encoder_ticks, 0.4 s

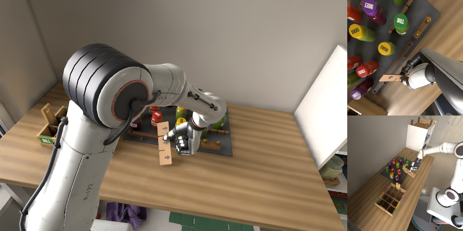R joints 37 22 108 5 65 23, 529 -181 81, 12 81 -58, 8 -59 -81, 0, tips 22 57 176, 31 73 178, 9 64 89, -14 61 79, -31 59 72. Torso joints 521. Base. Camera -43 -206 743, 74 2 -67, 9 -99 7
2472,2303,3274,2105,2791,2305,0,22,57,176,31,73,178,9,64,89,-14,61,79,-31,59,72,521,0,0,2048

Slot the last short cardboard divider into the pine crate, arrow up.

2473,2295,3267,2096,2810,2303,0,29,84,165,29,49,166,9,64,89,-15,62,79,-31,59,73,521,0,0,2048
